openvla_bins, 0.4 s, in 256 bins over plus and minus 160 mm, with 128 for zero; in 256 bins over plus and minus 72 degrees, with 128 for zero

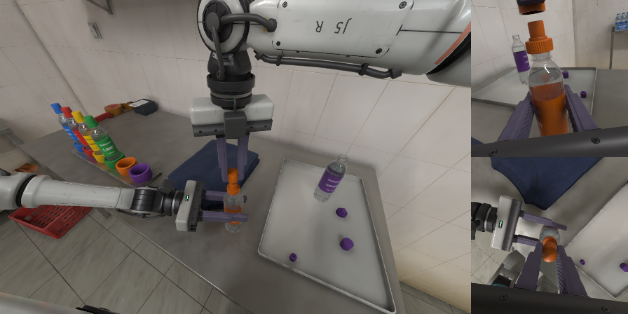R -7 38 353, 0 77 64, 99 -11 13, 24. L 20 143 441, 99 12 12, 1 64 -77, 47. Base. Head 14 40. Camera 504, 0 -76 -64

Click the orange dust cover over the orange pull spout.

129 133 132 128 128 128 31 128 128 128 128 128 128 86 128 128 128 128 128
